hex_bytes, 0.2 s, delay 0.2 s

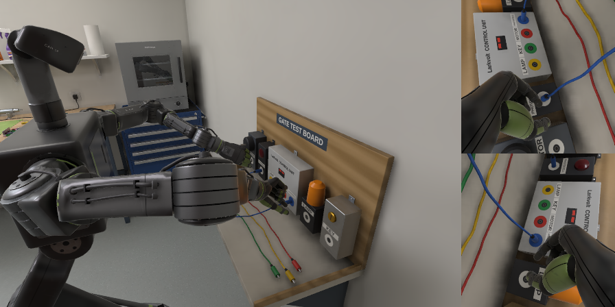R 149 489 635, 74 67 -8, 11 0 99, 11, tips 15 29 124, 16 65 125, 6 44 74, -10 40 66, -22 39 60. L 45 491 938, 55 64 53, -70 0 72, 10, tips 16 -29 125, 16 -65 126, 6 -43 74, -10 -40 66, -22 -40 59. Base. Camera 585, -2 42 91, 100 4 0

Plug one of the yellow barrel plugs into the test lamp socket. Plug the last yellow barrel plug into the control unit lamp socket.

7F66DF82E9237E9907E178008008008008008008008008008008008008008008008328AF7F76B07EE6D1E357F1808800800800800800800800800800800800800800800800800
